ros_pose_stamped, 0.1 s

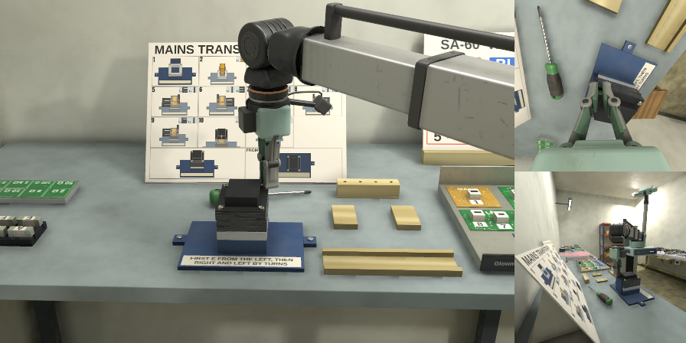R 602 -576 103, 0 0 -100, -36 93 0, 8. Base. Camera 566 285 505, 6 -91 -41, -100 -6 -2
pose: {position: {x: 0.6018, y: -0.5758, z: 0.1032}, orientation: {x: -0.183, y: 0.983, z: 0.000, w: 0.001}}
gripper: {position: 0.0076}
base: {forward: 0.0000, left: 0.0000, turn_left: 0.000}

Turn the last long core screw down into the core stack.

pose: {position: {x: 0.6017, y: -0.5736, z: 0.1032}, orientation: {x: -0.058, y: 0.998, z: 0.000, w: 0.001}}
gripper: {position: 0.0226}
